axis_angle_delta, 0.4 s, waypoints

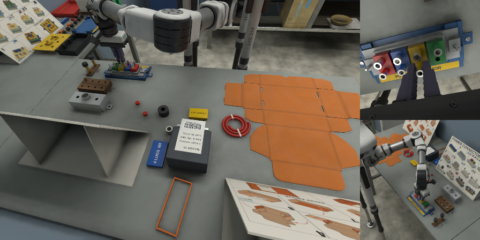R 376 -423 73, 0 0 -100, -3 -100 0, 11. Base. Camera 996 -6 524, -57 -16 -81, -18 98 -7

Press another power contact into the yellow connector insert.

position: 0.0 0.0 -1.6; gripper: 0.0
base: 0.0 0.0 0.0
